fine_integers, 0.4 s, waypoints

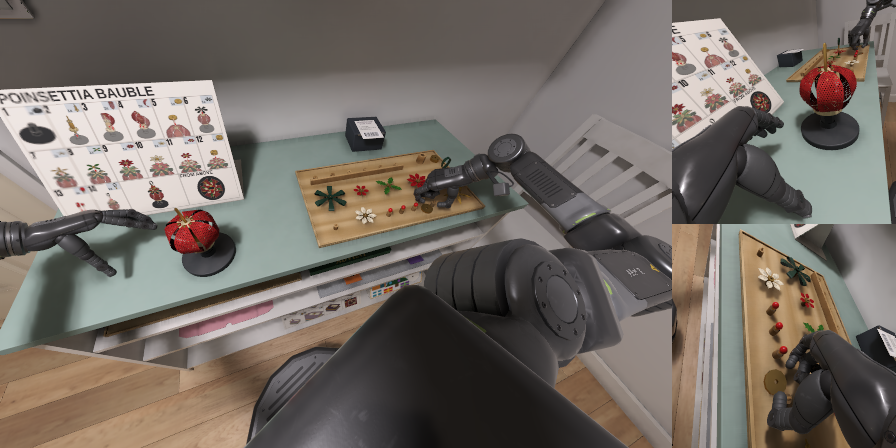R 217 -586 826, -1 0 -100, 84 54 0, 20, tips 16 22 107, 17 71 108, 6 44 74, -9 40 66, -21 39 59. L 562 84 861, -36 -39 -85, -31 91 -29, 96, tips 15 12 123, 21 -106 124, 4 -106 125, -13 -107 122, -28 -104 102. Base. Head -43 49. Camera 97 -55 1309, 41 -44 -80, -67 -74 7
21650,-58643,82602,-14955,-27554,-17,1989,1634,2238,10680,1670,7082,10813,647,4372,7392,-944,4005,6585,-2132,3934,5919,56176,8442,86136,3353,-26442,4928,9600,1506,1202,12308,2108,-10566,12423,400,-10620,12530,-1252,-10690,12154,-2812,-10437,10222,0,0,0,-7418,8546

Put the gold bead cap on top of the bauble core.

21844,-58534,80539,-14993,-27621,6,2876,1533,1644,10684,1571,7772,10715,571,4374,7399,-947,4005,6597,-2092,3935,5842,56174,8431,86140,3350,-26434,4930,9600,1506,1202,12308,2108,-10566,12423,400,-10619,12530,-1252,-10691,12154,-2812,-10437,10222,-1,5,2,-7416,8546
